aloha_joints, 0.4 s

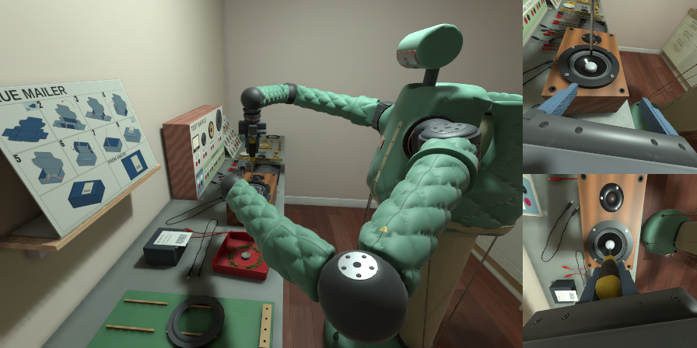R joints 99 34 -89 114 -82 92 -25, 671 -28 1122, 1 0 -100, -97 -26 -1, 29. L joints 74 58 -87 116 -51 48 -67, 640 103 984, -18 -83 -53, -98 22 0, 110. Torso joints 691. Base. Camera 495 952 1443, 13 -91 -40, -99 -14 1
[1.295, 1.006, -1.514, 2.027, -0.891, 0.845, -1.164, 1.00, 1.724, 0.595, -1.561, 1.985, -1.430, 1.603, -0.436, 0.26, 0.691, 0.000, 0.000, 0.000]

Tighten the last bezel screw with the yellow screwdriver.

[1.298, 1.006, -1.514, 2.028, -0.891, 0.846, -1.161, 1.00, 1.686, 0.552, -1.510, 2.018, -1.433, 1.632, -1.272, 0.17, 0.689, 0.000, 0.000, 0.000]
